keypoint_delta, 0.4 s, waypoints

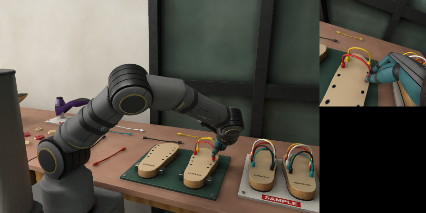R 187 384 823, -35 89 29, 64 0 77, 0, tips 12 34 106, 13 47 106, 5 37 57. Base. Camera 454, 0 26 97, 100 1 0

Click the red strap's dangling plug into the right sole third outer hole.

R498509501497501495503501502t502512496i503486495m500500501 B500500500
